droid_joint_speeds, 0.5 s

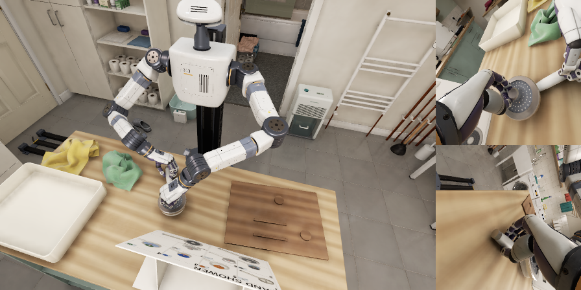R joints 42 33 -51 103 82 -66 -72, 495 -22 18, 34 25 -91, -41 91 10, 22, tips 17 28 124, 21 64 125, 4 65 126, -12 62 122, -27 61 109. L joints 80 31 -87 81 88 -49 -11, 635 61 60, 1 0 -100, -53 85 0, 3, tips 10 -41 121, 23 -67 126, 5 -52 121, -10 -41 59, -21 -40 53. Torso joints 631. Base. Camera 1016 312 845, -67 -15 -73, -25 97 4

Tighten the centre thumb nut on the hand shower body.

[0.01, 0.00, 0.00, 0.00, 0.00, 0.00, 0.01, 0.93, 0.000, 0.000, 0.000, 0.000, 0.000, 0.000, 0.000, 0.000, 0.000, -0.001, 0.002, 0.000, 0.000, 0.000, 0.000, -0.03, -0.46, 0.24, -0.98, 0.72, -0.99, -2.08, 1.00, 0.002, -0.017, -0.007, -0.001, 0.000, 0.003, 0.000, 0.006, 0.000, -0.002, -0.001, -0.003, -0.001, -0.002, -0.003, -0.002, 0.000, 0.000, 0.000]
